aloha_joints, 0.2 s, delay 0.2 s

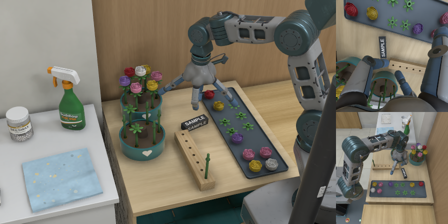R joints 19 -58 20 95 0 65 -111, 527 195 153, 0 1 -100, -86 50 0, 28, tips 0 -23 158, 123 0 138, 0 23 158, -124 0 139. Torso joints 534. Base. Camera -561 643 1059, 74 -24 -63, -29 -96 2
[0.340, -1.015, 0.342, 1.659, -0.008, 1.136, -1.932, 0.17, 0.000, -0.023, 0.158, 0.123, 0.000, 0.138, 0.000, 0.023, 0.158, -0.124, 0.000, 0.139, 0.534, 0.000, 0.000, 0.000]

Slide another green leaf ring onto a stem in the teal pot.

[0.481, -0.961, 0.374, 1.785, -0.008, 0.987, -1.901, 0.17, 0.000, -0.023, 0.157, 0.123, 0.000, 0.139, 0.000, 0.023, 0.158, -0.123, 0.000, 0.138, 0.534, 0.000, 0.000, 0.000]
